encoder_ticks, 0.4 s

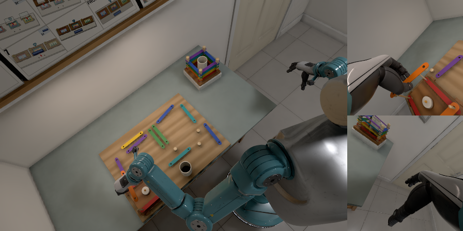R joints 13 17 -8 136 11 -104 18, 414 -228 168, 0 0 -100, 100 0 0, 96, tips 15 -12 123, 21 106 124, 4 106 125. L joints -16 40 57 109 10 -105 60, 192 700 188, 0 3 -100, 22 -97 -3, 15, tips 15 -33 124, 21 -63 125, 4 -63 125. Torso joints 339. Base. Camera -4 452 1070, 45 -4 -89, -31 -94 -12
2195,2239,1956,3597,2169,869,2253,96,15,-12,123,21,106,124,4,106,125,1861,2508,2698,3285,2158,856,2731,15,15,-33,124,21,-63,125,4,-63,125,339,0,0,2048

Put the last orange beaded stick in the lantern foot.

2196,2239,1956,3597,2168,869,2253,96,15,-12,123,21,106,124,4,106,125,1850,2478,2731,3215,2115,903,2749,0,15,-36,123,21,-61,125,4,-62,125,339,0,0,2048
